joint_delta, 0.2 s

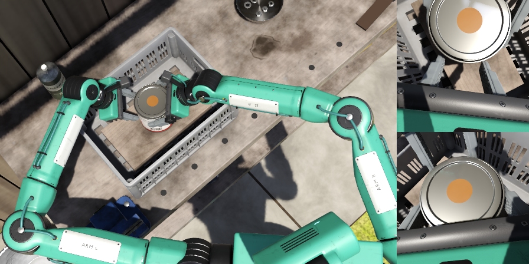R joints 100 -19 -106 62 -50 31 -29, 526 408 1019, -3 77 -64, 100 4 0, 105. L joints -46 96 49 101 120 -76 110, 516 466 1025, 15 -48 -87, -98 -16 -9, 56. Torso joints 599. Camera -57 147 2532, 32 8 -94, 8 -100 -6

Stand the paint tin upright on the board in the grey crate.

R494490498493499495501490 L496502498505510515501499
